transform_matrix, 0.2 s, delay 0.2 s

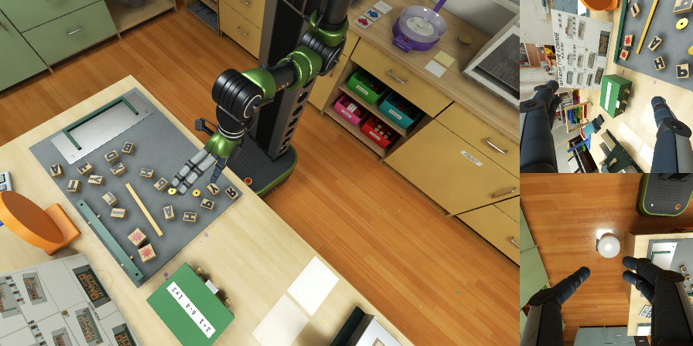R 410 -587 407, 0 0 -100, -16 99 0, 46, tips 0 -32 146, 12 31 147, -12 31 147. L 495 294 302, 77 14 -62, -61 -9 -78, 126, tips 0 75 145, 12 -74 147, -12 -74 147. Base. Camera 573 523 869, -33 -25 -91, -77 64 10
right matrix: -0.988 -0.157 0.001 0.410 -0.157 0.988 0.001 -0.587 -0.002 0.001 -1.000 0.407; gripper: 0.046; thumb: 0.000 -0.032 0.146; index: 0.012 0.031 0.147; middle: -0.012 0.031 0.147
left matrix: 0.165 -0.613 0.773 0.495 -0.986 -0.094 0.136 0.294 -0.011 -0.785 -0.620 0.302; gripper: 0.126; thumb: 0.000 0.075 0.145; index: 0.012 -0.074 0.147; middle: -0.012 -0.074 0.147
base: 0.000 0.000 0.000

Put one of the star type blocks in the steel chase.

right matrix: -0.988 -0.156 0.001 0.410 -0.156 0.988 0.001 -0.587 -0.001 0.001 -1.000 0.407; thumb: 0.000 -0.033 0.146
left matrix: 0.165 -0.613 0.773 0.495 -0.986 -0.094 0.136 0.294 -0.010 -0.785 -0.620 0.302
base: 0.000 0.000 0.108
